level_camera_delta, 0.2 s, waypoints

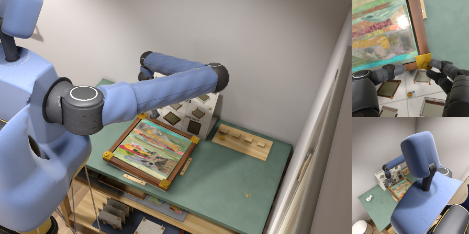R -80 1484 1530, 3 100 2, -68 0 73, 54, tips 0 -23 158, 15 56 171, -15 52 171. Base. Camera 1571, 3 70 72, 100 -5 0

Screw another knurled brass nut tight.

R502504485497495500485t500500500i500467493m500472493 B500500500
